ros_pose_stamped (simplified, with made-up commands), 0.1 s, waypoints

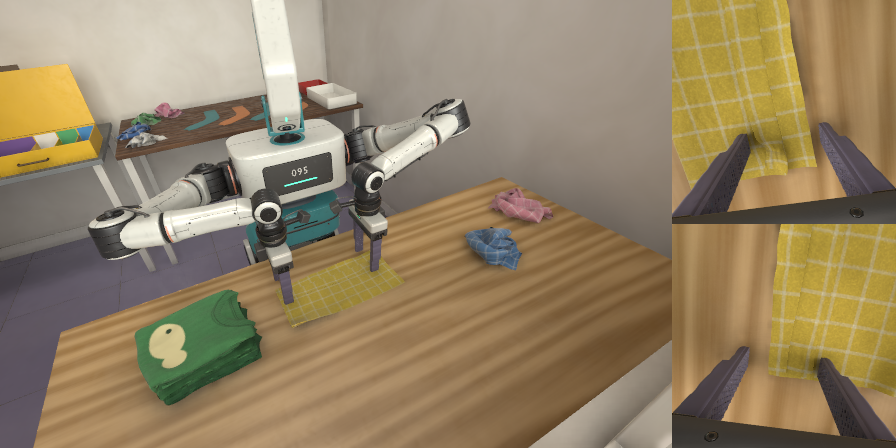R 340 -142 818, -3 0 -100, 100 0 -3, 79. L 341 107 818, -3 0 -100, -100 0 3, 79. Base. Camera 960 -233 1450, -75 31 -59, 42 91 -6
right_pose: {position: {x: 0.3401, y: -0.1424, z: 0.8181}, orientation: {x: -0.708, y: -0.706, z: 0.014, w: 0.010}}
right_gripper: {position: 0.0788}
left_pose: {position: {x: 0.3405, y: 0.1070, z: 0.8184}, orientation: {x: 0.706, y: -0.708, z: -0.011, w: 0.013}}
left_gripper: {position: 0.0794}
base: {forward: 0.0000, left: 0.0000, turn_left: 0.000}

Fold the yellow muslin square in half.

right_pose: {position: {x: 0.3549, y: -0.1417, z: 0.8243}, orientation: {x: -0.708, y: -0.706, z: 0.021, w: 0.022}}
right_gripper: {position: 0.0363}
left_pose: {position: {x: 0.3553, y: 0.1106, z: 0.8261}, orientation: {x: 0.706, y: -0.708, z: -0.022, w: 0.024}}
left_gripper: {position: 0.0394}
base: {forward: 0.0000, left: 0.0001, turn_left: 0.000}
